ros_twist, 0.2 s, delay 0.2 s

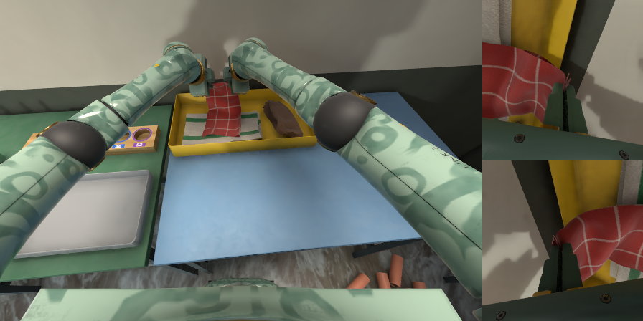R 754 34 930, 63 27 -73, -74 -8 -67, 3. L 749 113 928, 67 -16 -72, 74 7 67, 2. Base. Camera 154 0 1322, 57 0 -82, 0 -100 0

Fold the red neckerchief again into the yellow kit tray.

right_twist: {linear: {x: -0.150, y: -0.017, z: -0.066}, angular: {x: -0.03, y: 0.34, z: -0.01}}
right_gripper: {position: 0.000}
left_twist: {linear: {x: -0.149, y: -0.015, z: -0.062}, angular: {x: 0.01, y: 0.38, z: 0.00}}
left_gripper: {position: 0.000}
cmd_vel: {linear: {x: 0.000, y: 0.000}, angular: {z: 0.00}}
